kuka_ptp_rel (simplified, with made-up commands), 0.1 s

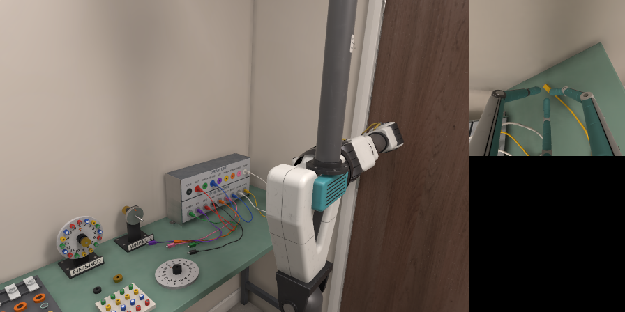R joints 62 99 -89 114 -155 57 100, 407 -678 46, 46 -59 -67, -40 53 -75, 20, tips 0 -22 199, 11 6 199, -11 7 199. Torso joints 399. Base. Camera -272 614 716, 61 -74 -29, -77 -64 2

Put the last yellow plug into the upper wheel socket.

GRIP(19.4)
